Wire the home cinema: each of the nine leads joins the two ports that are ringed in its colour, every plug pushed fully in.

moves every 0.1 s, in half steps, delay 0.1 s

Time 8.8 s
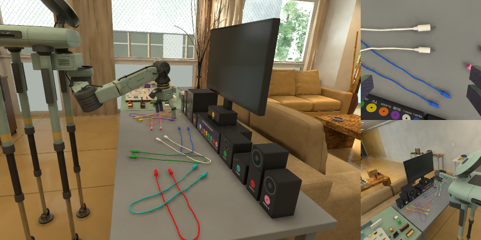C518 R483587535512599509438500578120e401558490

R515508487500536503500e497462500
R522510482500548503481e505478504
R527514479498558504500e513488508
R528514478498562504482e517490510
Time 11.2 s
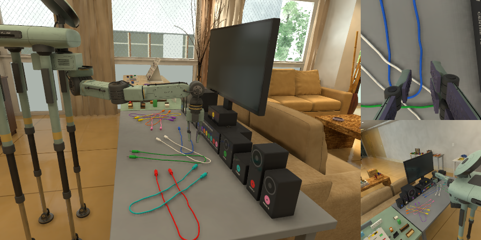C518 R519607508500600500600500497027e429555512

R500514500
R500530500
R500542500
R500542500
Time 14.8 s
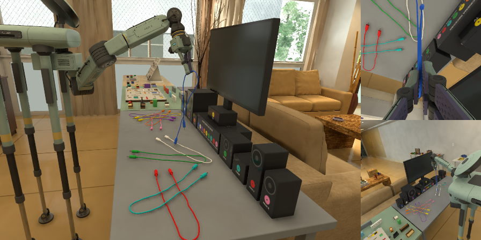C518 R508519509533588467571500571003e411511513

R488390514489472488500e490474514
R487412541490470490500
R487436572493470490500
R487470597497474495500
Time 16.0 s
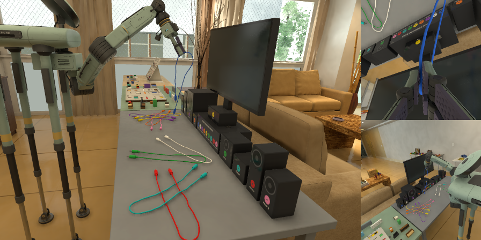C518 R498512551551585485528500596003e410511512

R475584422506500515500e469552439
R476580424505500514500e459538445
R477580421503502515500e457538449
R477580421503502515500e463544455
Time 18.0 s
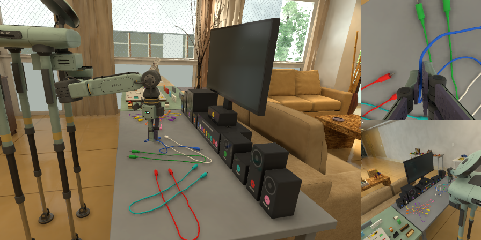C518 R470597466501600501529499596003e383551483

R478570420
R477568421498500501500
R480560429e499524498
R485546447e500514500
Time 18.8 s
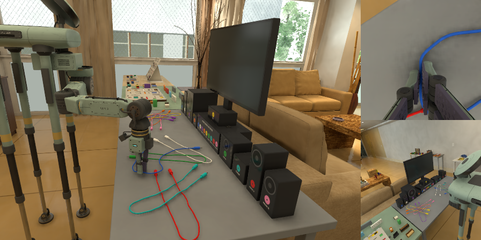C518 R464616444500600500529500596003e382560483

hold
R500500500500500500523
hold
hold
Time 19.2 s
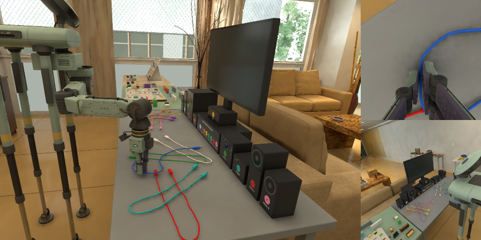C518 R464616444500600500529500596007e382560482

hold
hold
hold
R500498500
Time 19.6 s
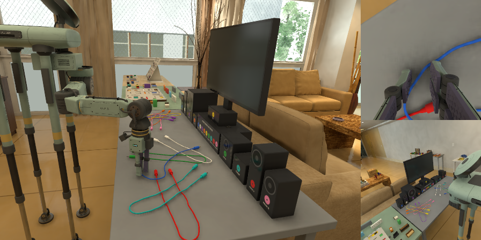C518 R464616444500600500529500596026e382560482

R500484500
R500466503
R500452517500486500500
R500448534500468500500
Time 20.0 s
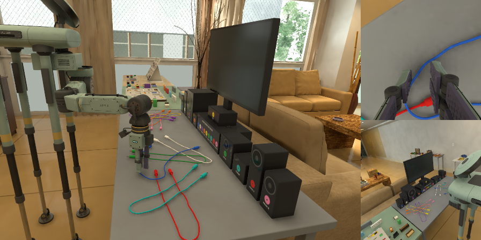C518 R464611445500600500528500596026e382558482

R500464552500452497500e472482495
R498486563500444497500e467492494
R498498570500438497500e471506493
R499500569502438499500e478506496
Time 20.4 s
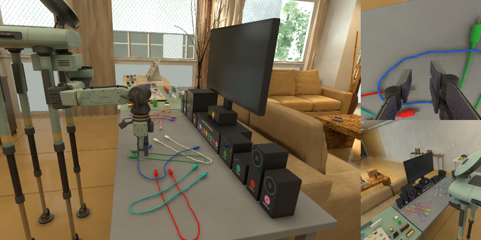C518 R464605459502600500485501599026e376555481

R498502570502438499500e483508497
R498502570503438498500e486508498
R499498569503438498500e489506498
R499498569502438499500e494506499
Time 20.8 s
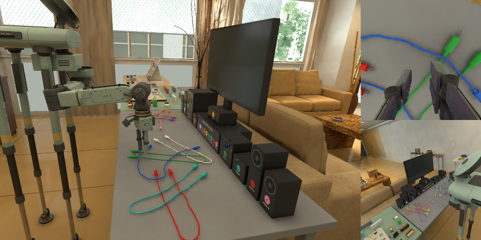C518 R464605472503600502446500584026e373557481

R500502573503438500500e500508497
R500506576504440499500e503510500
R499506579504446499500e506508501
R498508577502452499500
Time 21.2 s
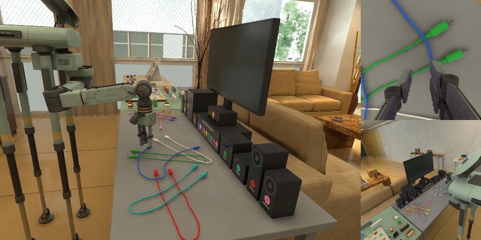C518 R463606490503600505412500547026e373558481

R498508563500464500500
R498506543501478502500
R500504524503490500500
hold
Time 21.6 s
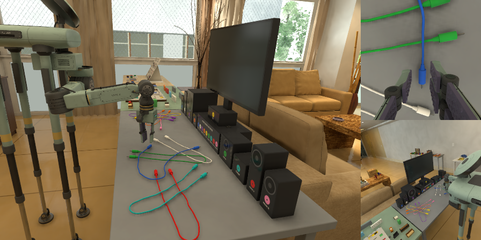C518 R463607501502600506404500530026e374560481

R500500500500500500500
hold
hold
R501512504500502500500
R500528507500504500500
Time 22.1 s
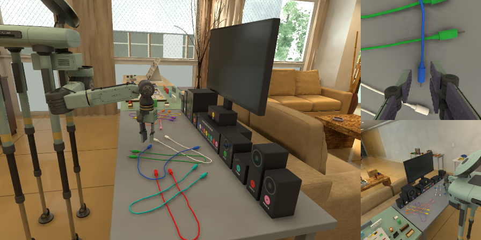C518 R463607501502600506404500529026e374560481

R500540507500504500500
R499546506e496520501
R498538501500502500500e496514501
R500526500e497508500
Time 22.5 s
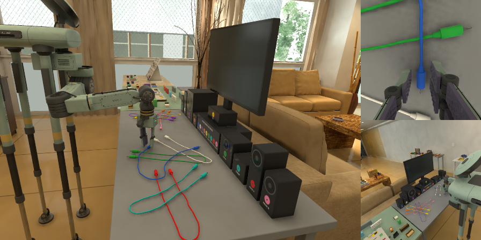C518 R463616502502600506405500532026e374565481

R500514500
R500508500500500500474
hold
hold
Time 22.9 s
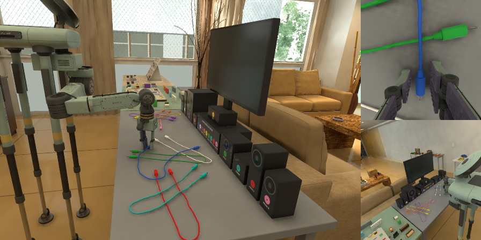C518 R463618502501600505405500532026e374565481

hold
hold
hold
hold
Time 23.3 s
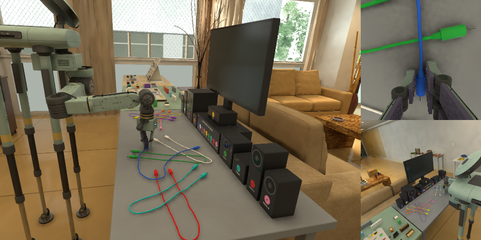C518 R463618502501600505405499532013e374565481

hold
R504490499
R504470499
R506442508502504499500
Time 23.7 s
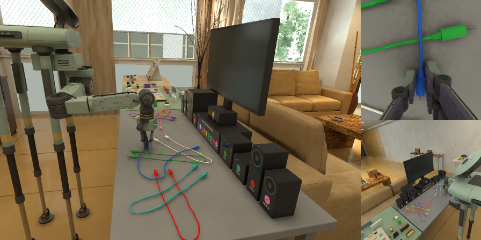C518 R463617502501600505405500532013e374565481

R515428521500510500500
R537444552500524500500e549464507
R556466580500538500500
R564486592500544500500
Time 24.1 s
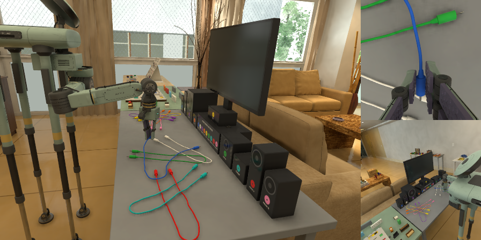C518 R469604510503600505410500544013e384557483

R568494597500546500500e588486531
R567498595500546500500e587484537
R567498599500546500500e586488542
R568498597499546498500e586490550
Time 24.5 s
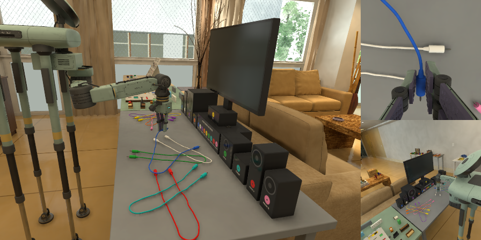C518 R484602531503600504431499572013e404554491

R567500595499546498500e583486556
R567498595502546499500e580486561
R567498595502544499500
R565506582500538500500
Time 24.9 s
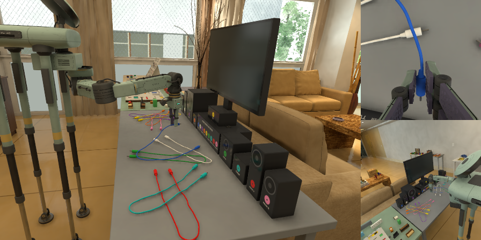C518 R496602549504600502456500590013e417552501

R560514565499530498500
R554524543500518497500
R547530521
R540524509e523508530
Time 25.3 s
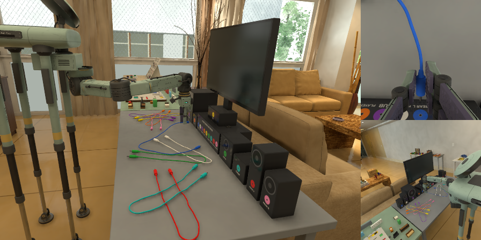C518 R511606565504600501477500597013e433554517

R531512505e516498523
R517504503
hold
hold
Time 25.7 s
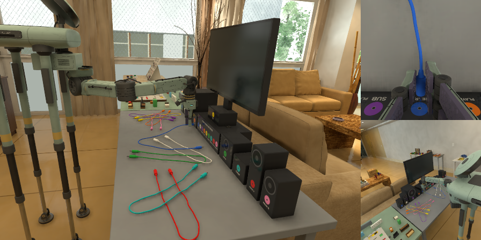C518 R516608566505600501477500597013e435554520

hold
R508500501
R517500503
R519500503
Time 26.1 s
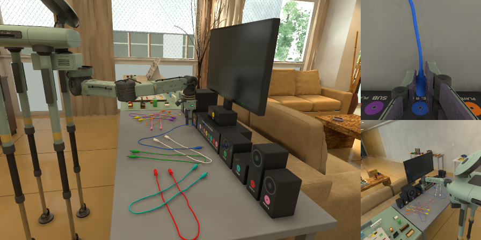C518 R517608566505600502477500597013e436554522

R518500505
R518500505
R521500505
R523500506
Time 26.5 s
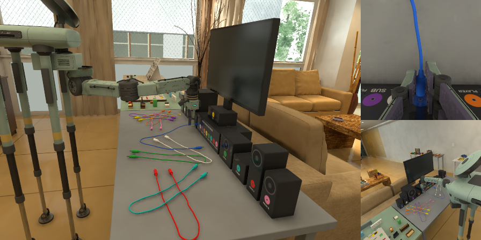C518 R521608567504600501476500597013e438554526

R525500504
R522500504
hold
R514500502
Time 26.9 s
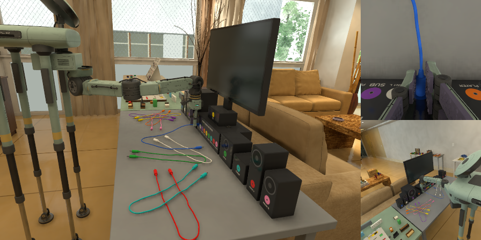C518 R523608567503600501476499597013e440554529

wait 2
R508500501
R502500499501502494513
R500500500
hold
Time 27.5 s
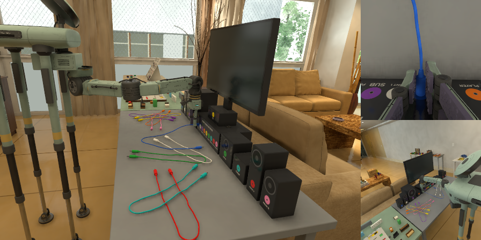C518 R523608567504600501476500597014e439554528

hold
R499498498
R496484498
R487468495
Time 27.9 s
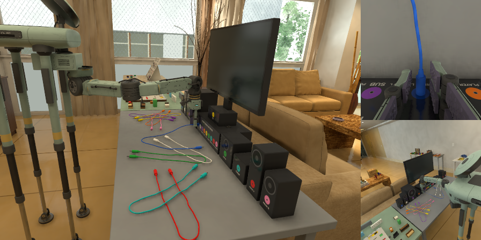C518 R523608567505600501477500597026e439554527

R465460481e476472463
R444464461500498500500
R434476434
R439492413501496502500
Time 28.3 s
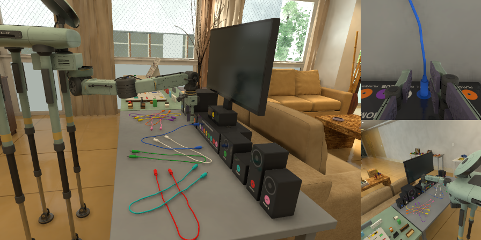C518 R514600561506600501476500597026e431550515

R465502395501496502500e446502437
R496502386501494502500e462500460
R519500381498494501500e482502481
R534502388498494501500e500500500
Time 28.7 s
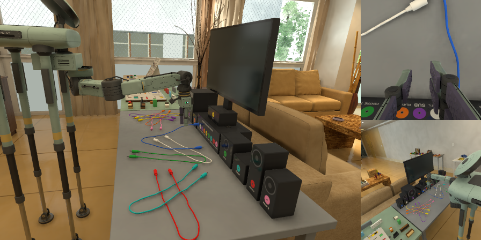C518 R509600539506600502473499596026e422551505

R553504394500494500500e522500521
R565508408e539502541
R554522421499498498500e539504541
R531534429
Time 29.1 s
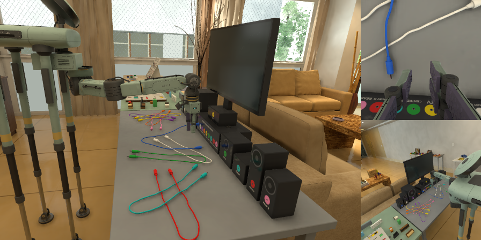C518 R520601517505600503469499595026e428551512

R514532444497498500500
R505522465
R501512484
R501506494499500498500
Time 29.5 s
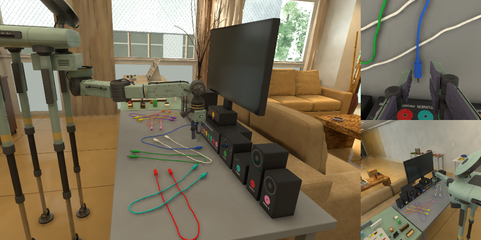C518 R523607506505600502468499595026e430554514

hold
hold
R500512500
R498528501500498500500
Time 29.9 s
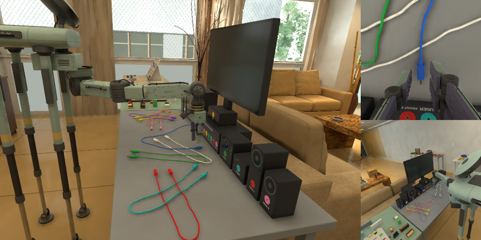C518 R523608506506600502468500595026e430554513

R498540501
R498542501
R500536500
R500524500
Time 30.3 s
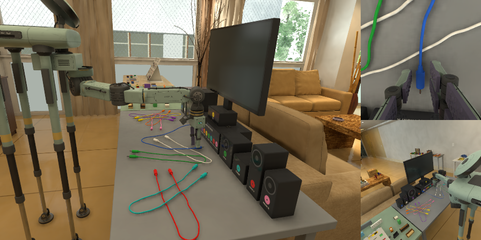C518 R523615506505600502467500594026e429558513

R500512500
hold
hold
R500502500500500500474
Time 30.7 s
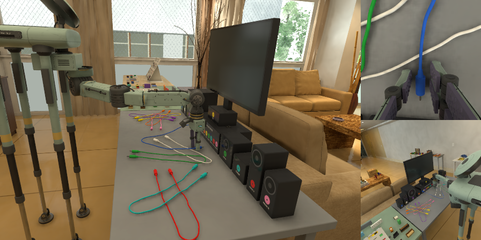C518 R523618506505600502467500594026e429559513

R500504500
hold
hold
hold
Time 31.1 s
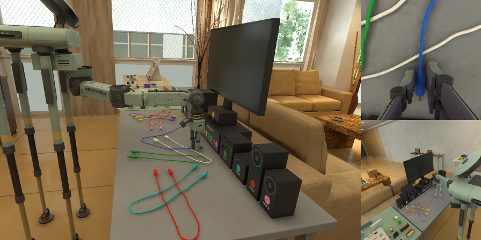C518 R523618506505600503467499594013e429560513

hold
hold
hold
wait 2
R500484497
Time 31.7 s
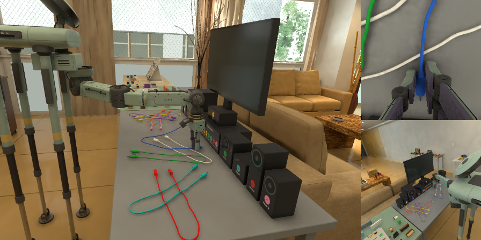C518 R523618506505600503467499594013e429560513

R500464500
R496436515e498464497
R491424536e493458493
R482444569e481472484
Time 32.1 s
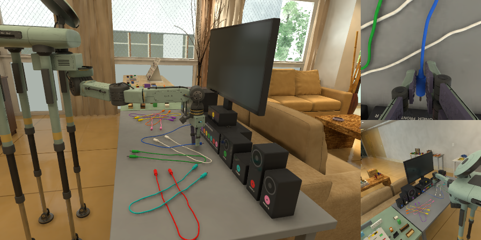C518 R522610508506600502467500595013e429556512

R473476602500502500500e481490479
R469492617e488500486
R468498622501502502500e499500498
R468500622e503502505
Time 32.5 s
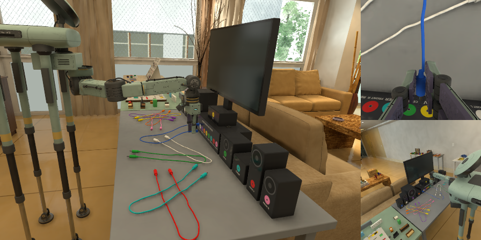C518 R517602530506600501468501595013e426552509

R470500621e512498514
R469500619501502502500e515496519
R469500619e519500523
R470500621503502500500e527500532
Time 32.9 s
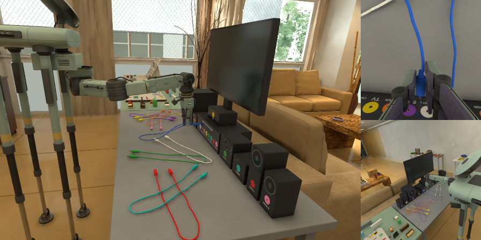C518 R510602556506600501470501595013e429551512

R468500622e528498537
R469500619501502502500e530496543
R471498618e532498549
R470498621500502500500e533496555
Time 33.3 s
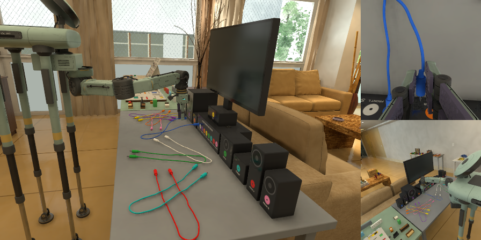C518 R504602579506600502471500596013e433551519

R468500622e535500561
R469500617500502500500e533498565
R469500619e533496575
R471500618502502499500e530496577
